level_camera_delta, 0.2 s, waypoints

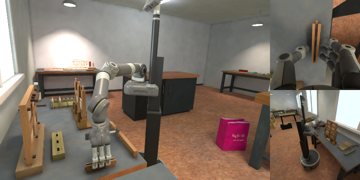R -152 520 684, 2 100 -4, 39 -4 -92, 36, tips 0 -31 176, 30 29 178, 0 28 178, -30 28 178. Base. Camera 567, 1 22 97, 100 -5 0

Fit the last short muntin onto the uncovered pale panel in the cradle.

R500515500499502500484t500508500i500490500m500491500r500491500 B500500500
